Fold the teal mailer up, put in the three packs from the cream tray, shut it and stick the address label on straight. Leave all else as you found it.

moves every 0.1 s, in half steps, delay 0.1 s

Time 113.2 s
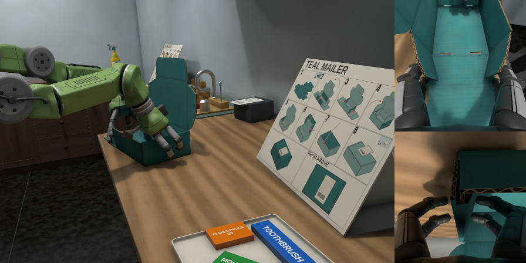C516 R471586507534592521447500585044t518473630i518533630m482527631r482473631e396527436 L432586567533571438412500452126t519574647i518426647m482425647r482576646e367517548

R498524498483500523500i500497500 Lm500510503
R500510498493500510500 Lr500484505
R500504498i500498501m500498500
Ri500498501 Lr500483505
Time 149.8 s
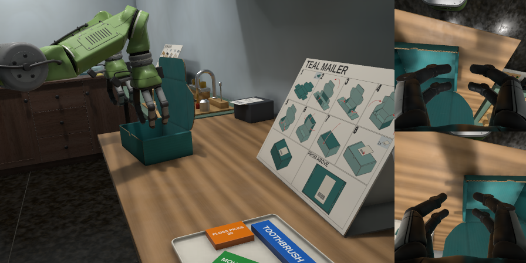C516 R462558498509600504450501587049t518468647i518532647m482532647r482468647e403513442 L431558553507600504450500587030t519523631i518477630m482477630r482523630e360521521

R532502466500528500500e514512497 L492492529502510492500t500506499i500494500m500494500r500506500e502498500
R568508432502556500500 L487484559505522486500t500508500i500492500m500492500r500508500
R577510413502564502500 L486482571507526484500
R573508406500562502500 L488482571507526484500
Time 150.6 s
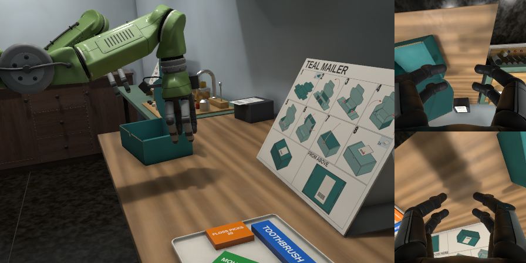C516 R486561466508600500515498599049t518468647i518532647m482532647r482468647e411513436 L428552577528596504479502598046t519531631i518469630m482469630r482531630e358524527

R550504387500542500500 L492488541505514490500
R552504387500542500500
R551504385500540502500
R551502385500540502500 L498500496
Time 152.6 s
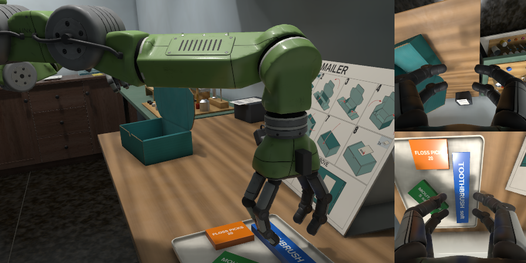C516 R526576380501600500595499533049t518467647i518532647m482532647r482468647e452501403 L427550584534594505488500599046t519531631i518469630m482469630r482531630e358525531

R498498502
R498498504 L500500502
hold
hold
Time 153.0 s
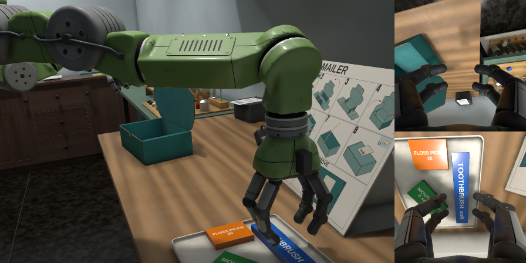C516 R526576380501600500595499533049t518467647i518532647m482532647r482468647e452501403 L427550584534594504488500599046t519531631i518469630m482469630r482531630e358525531

hold
R498516500
R498534502
R498538502
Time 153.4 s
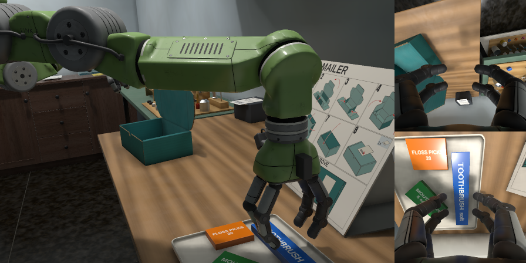C516 R526579380500600500594500533049t518467647i518532647m482532647r482468647e453501403 L427550584534594505488500599046t519531631i518469630m482469630r482531630e358525531

R498534502
R496526502
R496518502
R498508502
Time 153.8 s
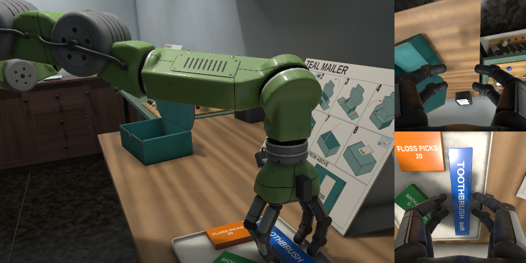C516 R526586381500600500595500533049t518467647i518532647m482532647r482468647e454503403 L427550584534594505488500599046t519531631i518469630m482469630r482531630e358525531

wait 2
R496500500
hold
Rt500506500i500494500m500494500r500505500
Rt500511500i500489500m500489500r500511500
Rt500504499i500494499m500494499r500506499
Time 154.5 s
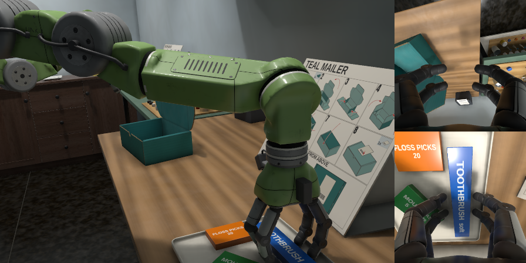C516 R526587381501600500595499533044t518470647i518530647m482530647r482469646e454503403 L427550584534594505488500599046t519531631i518469630m482469630r482531630e358525531

Rt500512497i500482495m500481495r500519495
Rt500522491i500469487m500469487r500530487
Rt500528488i500463482m500463482r500538482
Rt500526489i500465483
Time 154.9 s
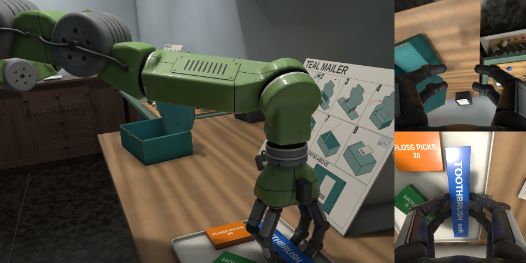C516 R526587381500600500595499533029t518477646i518522645m482522645r482477645e454503403 L427550584534594505488500599046t519531631i518469630m482469630r482531630e358525531

Rm500465483r500536483
hold
Rr500534484
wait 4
R496484500
R496462500
R496428504
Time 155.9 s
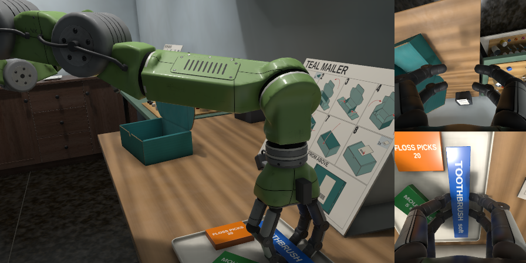C516 R526585380501600500595499533028t518478645i518522645m482522645r482478645e453503403 L427550584534594505488500599046t519531631i518469630m482469630r482531630e358525531

R491396513
R478400539500498500500
R461434580500496500500e455510545
R448468607500496502500 L496500502e504504504
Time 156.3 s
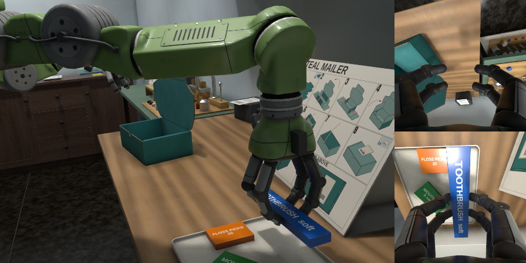C516 R523566386502600500594498534027t518478645i518522645m482522645r482478645e445502409 L427550584534594505487500599046t519531631i518469630m482469630r482531630e358525531

R443486618502496502500
R443494620502496502500
R443494620500494504500
R443496620
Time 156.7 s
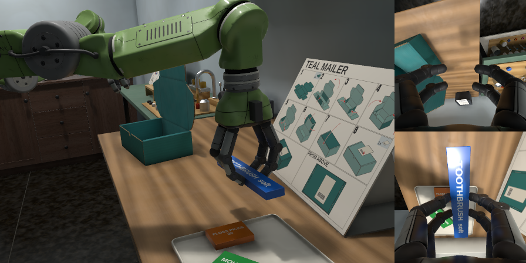C516 R513563409503600500593498536027t518478645i518522645m482522645r482478645e434505418 L427550585534594505488500599046t519531631i518469630m482469630r482531630e358526531

R443496620502496502500
R443496620502494502500e456508539
R443496620e462514536
R443496620502496502500e468522534 Le502500502
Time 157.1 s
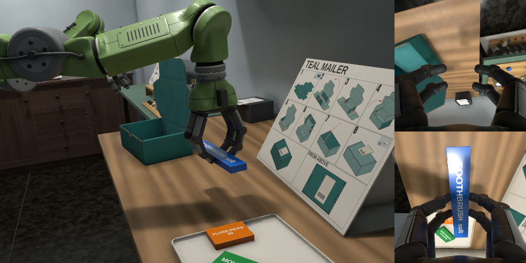C516 R501562435502600499592498540027t518478645i518522645m482522645r482478645e423507428 L427550584534594505488500599046t519531631i518469630m482469630r482531630e358526531

R443496620502494502500e474514534
R443496620
R443494620502496502500
R443496620502496502500
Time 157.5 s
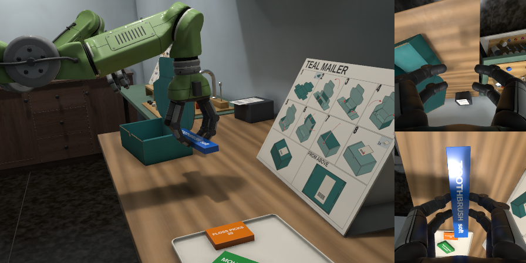C516 R489561461502600499591499543027t518478645i518522645m482522645r482478645e415510435 L427550584534594505488500599046t519531631i518469630m482469630r482531630e358526531

R443498620502496502500
R445500619
R445506619
R447508615502498500500
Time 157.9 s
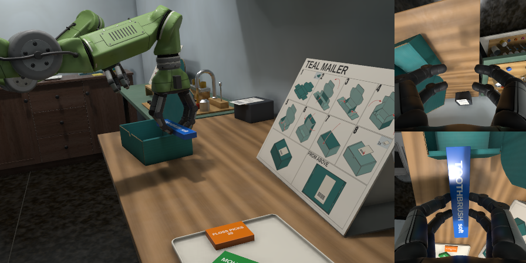C516 R475561490501600500589499545027t518478645i518522645m482522645r482478645e413507446 L427550585534594505487500599046t519531631i518469630m482469630r482531630e358526531

R450508607
R452508601
R451508595
R453506593
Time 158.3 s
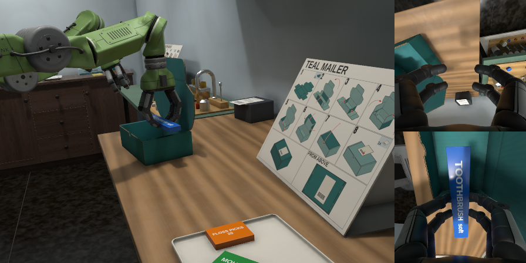C516 R464563514501600499589499546027t518478645i518522645m482522645r482478645e413505457 L427550585534594505487500599046t519531631i518469630m482469630r482531630e358526531

R453506593
R464506572
R482502533
hold
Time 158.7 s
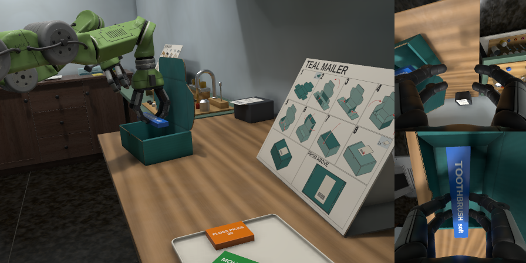C516 R457564530501600499589499546027t518478645i518522645m482522645r482478645e413503466 L427550585534594505487500599046t519531631i518469630m482469630r482531630e358526531

hold
hold
hold
hold
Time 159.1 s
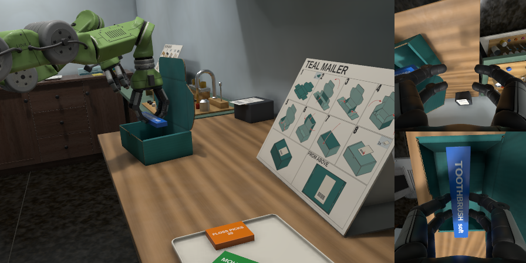C516 R456564531501600500589499546027t518478645i518522645m482522645r482478645e413503466 L427550584534594504488500599046t519531631i518469630m482469630r482531630e358526531

R500500498
hold
hold
hold
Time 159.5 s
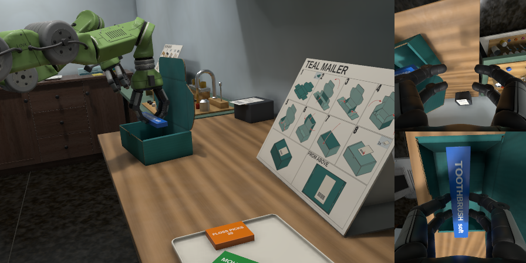C516 R456565531501600500589499546027t518478645i518522645m482522645r482478645e413503466 L427550585534594504488500599046t519531631i518469630m482469630r482531630e358526531

R502530494
R506564494
R506576494
R506570494
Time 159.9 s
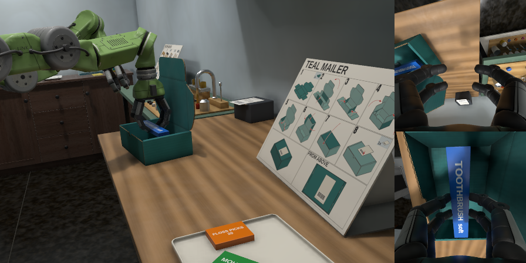C516 R457574530501600500589499546027t518478645i518522645m482522645r482478645e413506466 L427550585534594504488500599046t519531631i518469630m482469630r482531630e358526531

R504556494
R502540496
R500526498
R500518496
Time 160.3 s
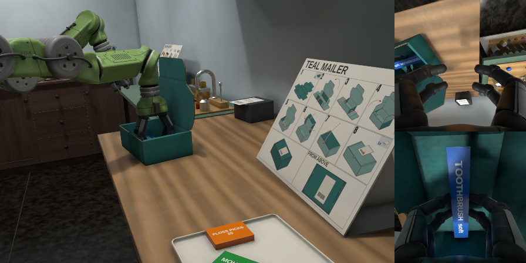C516 R458586530501600500589499546027t518478645i518522645m482522645r482478645e414511466 L427550585534594504488500599046t519531631i518469630m482469630r482531630e358526531

R500510496
hold
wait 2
Rt500512496i500482494m500481494r500518494
Rt500499500i500499500m500499500r500501500
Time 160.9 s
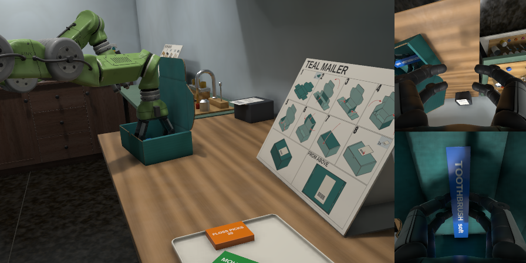C516 R458587530501600500589499546028t518478645i518522645m482522645r482478645e414512466 L427550585534594504488500599046t519531631i518469630m482469630r482531630e358526531

Ri500501500m500501500r500499500
Rt500499500i500501500m500501500r500499500
Rt500499500i500501500m500501500r500499500
Rt500498500i500502500m500502500r500498500
Rt500490500i500509500m500509500r500491500
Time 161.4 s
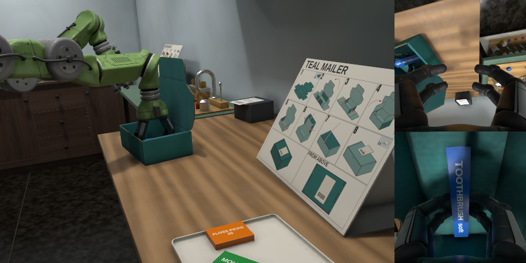C516 R458587530501600500589499546033t518475646i518525646m482525646r482475646e414512466 L427550585534594504488500599046t519531631i518469630m482469630r482531630e358526531

Rt500482500i500516500m500518500r500482500
Rt500481500i500519500m500520500r500479500
Rt500482500i500520500m500519500r500474499
Rt500488500i500515500m500514500r500475499
